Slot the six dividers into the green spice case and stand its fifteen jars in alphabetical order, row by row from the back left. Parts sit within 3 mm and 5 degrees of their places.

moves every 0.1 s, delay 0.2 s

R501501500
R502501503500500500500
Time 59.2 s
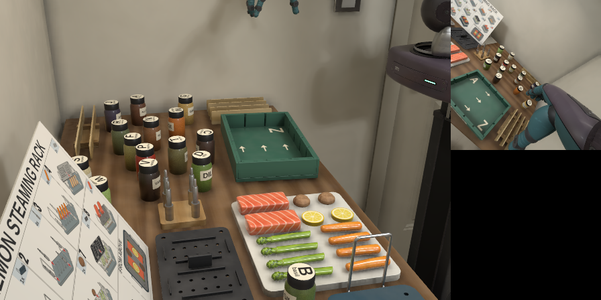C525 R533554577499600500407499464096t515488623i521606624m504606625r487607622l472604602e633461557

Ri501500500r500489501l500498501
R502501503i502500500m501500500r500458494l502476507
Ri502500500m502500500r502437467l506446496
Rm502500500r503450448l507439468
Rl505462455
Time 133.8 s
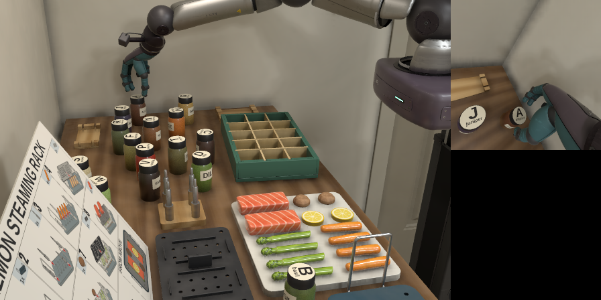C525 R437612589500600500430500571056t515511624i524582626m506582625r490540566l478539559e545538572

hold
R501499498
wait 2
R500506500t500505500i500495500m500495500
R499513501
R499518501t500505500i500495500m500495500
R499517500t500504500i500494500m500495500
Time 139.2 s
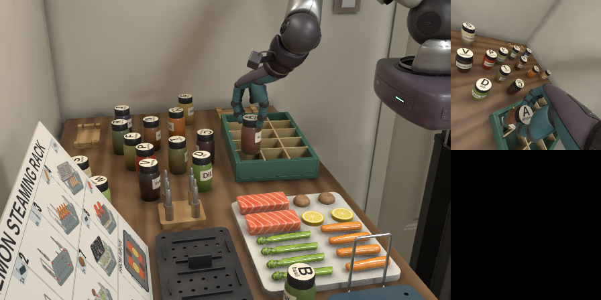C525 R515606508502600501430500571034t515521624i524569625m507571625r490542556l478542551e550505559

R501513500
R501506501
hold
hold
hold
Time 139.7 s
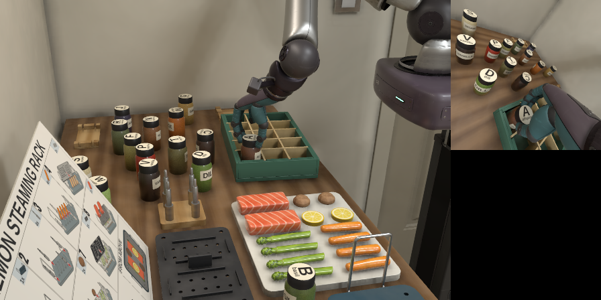C525 R515615508501600502430499571034t515521624i524569625m507571625r490542556l478542551e546509558

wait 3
R501499501
hold
hold
R501500501t500508499i500496500m500496499
Rt501500500i500499500m500499500
R501498500t500498500i500502500m500502500
R501494500t500496500i500504500m500504500
R501482500t500491500i500513500m500511500r500499502l500499501
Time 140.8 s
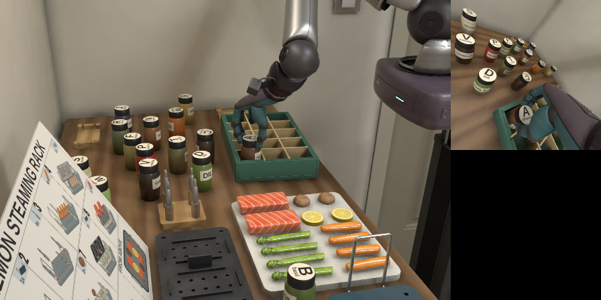C525 R515615509501600502430499571036t515519625i524569626m507571626r490542556l478542551e546509559

R501470497t500491500m500510500r500497503l501497503
R503466480500499500500t500495500r500499506l500499504
R506470459500498500500t500499500r500500504l500499503e493489475
R508482440500497500500t500501500r500499503l500500502e477502460
R509493430500496500500r500500502l500500503e469511449
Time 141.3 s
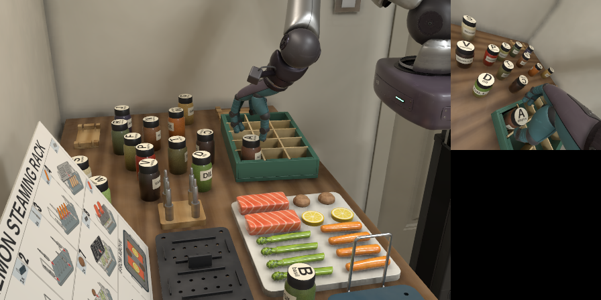C525 R515607506501600502429500571057t515510625i524582626m507583626r490540561l478540554e549503556

R510501426499496500500r500500502e467516441
R511504425499496500500m500499500r500500502l501500502e469519437
R511505425499496500500r500500502l501500502e473520435
R511506424500496501500r500500502e477521434
R511506424500496501500l500500501e483521432
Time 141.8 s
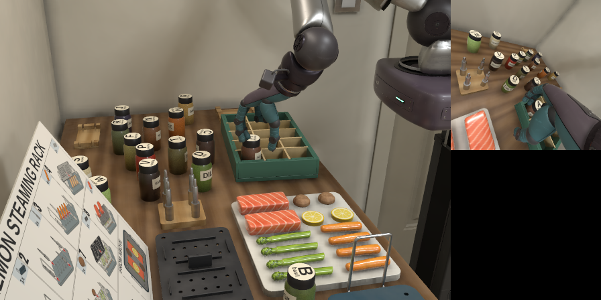C525 R518604478501600501426500567056t515511625i524582626m507583626r490540564l478540558e536509534

R511506424499496500500e488523432
R511506425499496500500e494520434
R511506425499495500500e498521435
R511506426e503522434
R510506425499495501500e507522435
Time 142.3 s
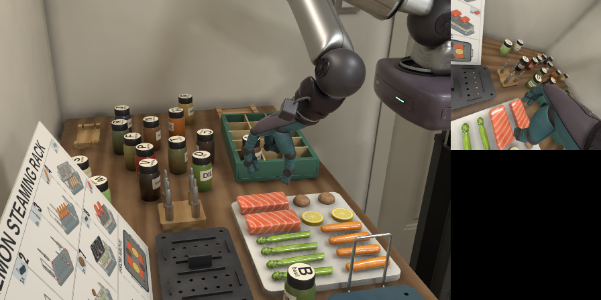C525 R522607448501600501423500563056t515511625i524582626m507582626r490540566l478540559e532517507

R510506426499496501500e511523437
R511506425499495501500
R511505426499496500500
R511505428499496500500
R509504437499497500500
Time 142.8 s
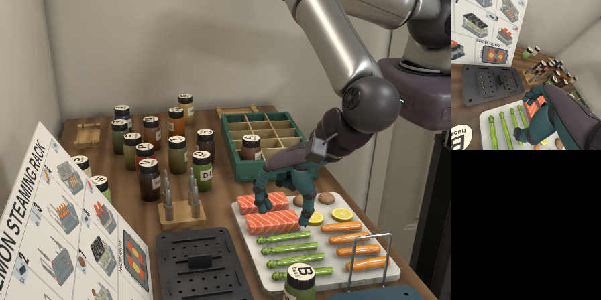C525 R525610418500600501419500558056t515511625i524582626m507582626r490540566l478540559e536526481

R507503450499497501500
R505502468
hold
hold
hold
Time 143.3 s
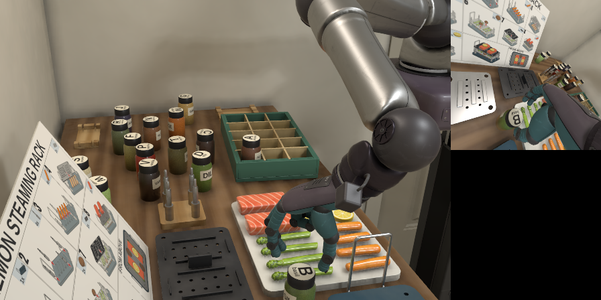C525 R528612396500600501417500555056t515511625i524582626m507582626r490540566l478540559e544532466

hold
hold
R500506501t500505500i500495500m500495500
R499513501
R499518501t500505500i500495500m500495500
R500517501t500504500i500494500m500494500
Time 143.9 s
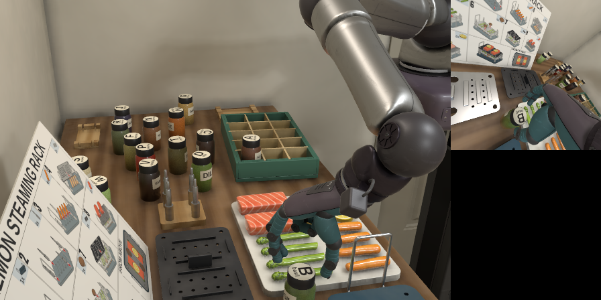C525 R528613395500600500416500555051t515513625i524580626m507579626r490540566l478540559e544533465

R501513501t500504500i500494500m500494500
R501507502t500504500i500494500m500494500
Rt500504500i500493500m500494500
Rt499500500i500493500m500499500
Ri500496500
